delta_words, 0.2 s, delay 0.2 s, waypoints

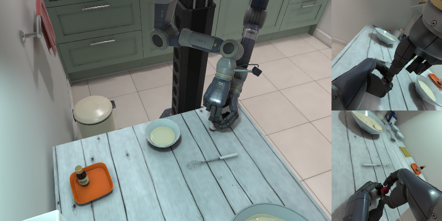R 193 700 654, 0 100 0, -43 0 -90, 21, tips 15 29 124, 22 68 125, 7 61 124, -10 40 61, -21 40 55. L 190 740 655, -79 42 -45, -49 0 87, 19, tips 17 -32 123, 25 -64 125, 7 -67 124, -10 -43 56, -22 -42 51. Camera 786, 0 72 69, 100 0 0

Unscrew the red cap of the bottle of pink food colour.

R right 3 near 2 tipaway 0 open 1t500500500i500498500m500500500l500500500 L down 3 away 1 tipaway 0 close 14t501462481i496519492m498522491r500500500l501501500
